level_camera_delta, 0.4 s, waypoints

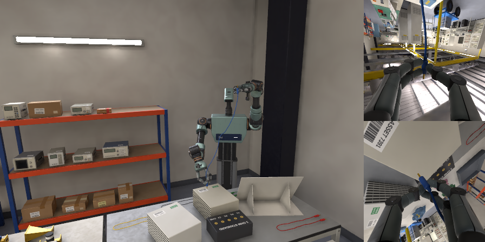R 146 698 1359, 28 82 -50, 87 -44 -23, 0, tips 0 -6 144, 12 14 147, -12 -1 143. L 335 79 1300, -69 9 -72, 72 0 -69, 5, tips 0 12 144, 12 -10 146, -12 -11 146. Base. Camera 939, 0 19 98, 100 2 0

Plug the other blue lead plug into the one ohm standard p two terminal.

R499500500500500500500t500519489i500479491m500491495 L499501499500501500495t500479489i500520489m500518492 B531439578
